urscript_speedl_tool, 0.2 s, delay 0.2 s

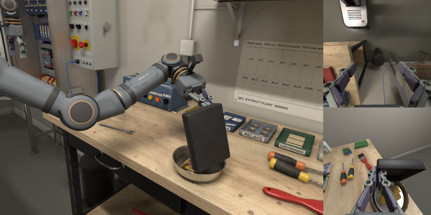R 155 203 537, 51 40 -76, -85 13 -50, 2. L -677 162 1055, 0 100 0, -78 0 62, 106. Camera 382, 2 34 94, 100 -5 0

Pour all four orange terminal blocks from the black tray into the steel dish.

speedl(in_tool([0.000, 0.000, 0.000, 0.00, 0.00, -0.04]), a=5) # right
rq_move(255) # right
speedl(in_tool([0.000, 0.000, 0.000, 0.00, 0.00, 0.00]), a=5) # left
rq_move(0) # left
